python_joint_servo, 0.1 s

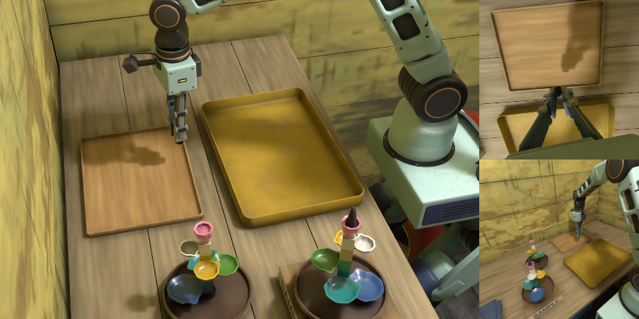R joints 3 25 -12 94 6 61 -28, 525 -112 903, 1 0 -100, 18 -98 0, 13. Torso joints 228. Base. Camera 640 933 1746, -17 -73 -66, -97 23 0
arm.servo_j([0.060, 0.430, -0.215, 1.636, 0.107, 1.073, -0.483])
arm.gripper.move(0.013)
torso.move(0.228)
base.move(0.000, 0.000, 0.000)

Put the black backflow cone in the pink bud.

arm.servo_j([-0.014, 0.384, -0.201, 1.607, 0.086, 1.149, -0.387])
arm.gripper.move(0.010)
